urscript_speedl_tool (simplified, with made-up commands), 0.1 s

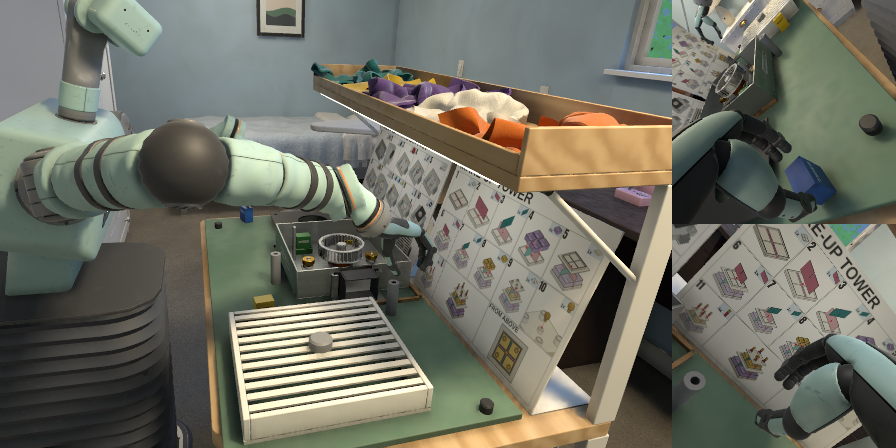R 144 376 750, 23 97 6, 93 -24 27, 33, tips 13 17 104, 17 62 105, 4 62 105. L -237 446 1267, 0 100 0, -58 0 82, 46, tips 12 -10 104, 18 -68 105, 3 -68 105. Base. Camera 521, 2 37 93, 100 -4 0

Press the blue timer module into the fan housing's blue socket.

right: speedl(in_tool([0.000, 0.000, 0.000, 0.00, 0.00, 0.00]), a=5)
right: rq_move(151)
right: set_thumb([0.000, 0.000, 0.000])
right: set_index([0.000, 0.000, 0.000])
right: set_middle([0.000, 0.000, 0.000])
left: speedl(in_tool([0.001, 0.001, 0.079, 0.00, 0.00, 0.00]), a=5)
left: rq_move(111)
left: set_thumb([0.000, 0.000, 0.000])
left: set_index([0.000, 0.000, 0.000])
left: set_middle([0.000, 0.000, 0.000])
set_base([0.000, 0.000, 0.00])
